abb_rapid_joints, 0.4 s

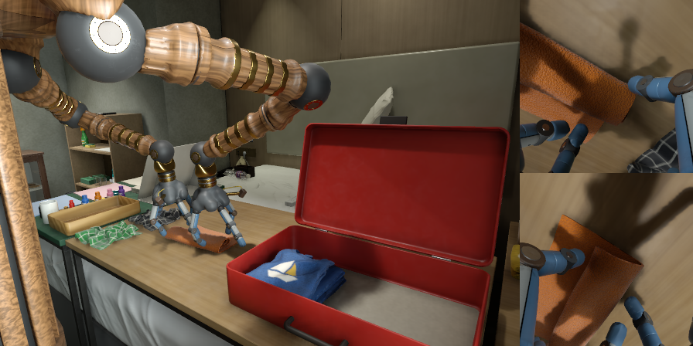R joints 18 83 -121 111 66 -66 -70, 514 25 45, 8 -2 -100, -99 15 -8, 82, tips 0 -51 179, 146 0 157, 0 50 179, -146 0 158. L joints 57 76 -122 126 54 -72 70, 489 207 44, 8 -2 -100, -99 15 -8, 82, tips 0 51 179, 146 0 158, 0 -51 179, -146 0 158. Torso joints 396. Base. Camera -184 -768 502, 75 63 -23, 64 -77 -4
T_ROB_R: MoveAbsJ [17.6,82.9,-120.7,111.1,65.9,-66.4,-69.7], vmax, fine, tool0;
T_ROB_R: g_MoveTo 81.7;
T_ROB_R: Set_thumb [0.0,-50.9,179.3];
T_ROB_R: Set_index [146.3,-0.1,157.1];
T_ROB_R: Set_middle [0.2,50.4,179.0];
T_ROB_R: Set_ring [-146.0,0.0,157.6];
T_ROB_L: MoveAbsJ [57.4,75.9,-122.4,125.9,53.6,-72.0,70.2], vmax, fine, tool0;
T_ROB_L: g_MoveTo 82.3;
T_ROB_L: Set_thumb [0.0,50.9,178.6];
T_ROB_L: Set_index [146.0,-0.1,157.5];
T_ROB_L: Set_middle [0.2,-51.0,178.9];
T_ROB_L: Set_ring [-146.1,0.0,157.5];
Set_torso [396.3];
Set_base [0.0,0.0,0.0];

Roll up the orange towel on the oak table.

T_ROB_R: MoveAbsJ [17.3,81.2,-121.8,109.4,64.3,-65.5,-69.9], vmax, fine, tool0;
T_ROB_R: g_MoveTo 81.4;
T_ROB_R: Set_thumb [0.0,-50.1,179.2];
T_ROB_R: Set_index [146.1,-0.1,157.8];
T_ROB_R: Set_middle [0.2,50.5,178.9];
T_ROB_R: Set_ring [-145.7,0.0,157.8];
T_ROB_L: MoveAbsJ [57.4,74.4,-124.0,124.2,51.8,-70.8,69.9], vmax, fine, tool0;
T_ROB_L: Set_thumb [0.0,51.0,178.5];
T_ROB_L: Set_index [146.4,-0.1,157.8];
T_ROB_L: Set_middle [0.2,-51.1,178.8];
T_ROB_L: Set_ring [-145.8,0.0,157.7];
Set_base [0.1,0.1,0.0];
